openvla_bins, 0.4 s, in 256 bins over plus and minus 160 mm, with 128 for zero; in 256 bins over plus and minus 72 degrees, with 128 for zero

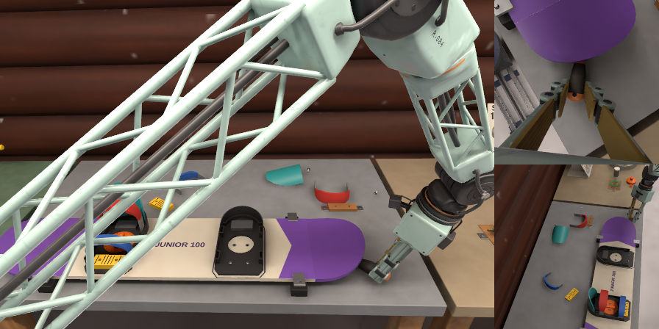R 341 262 875, -21 72 66, 65 -41 64, 32. Camera 717, -3 -86 -51

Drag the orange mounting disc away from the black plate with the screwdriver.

141 116 148 128 128 128 25
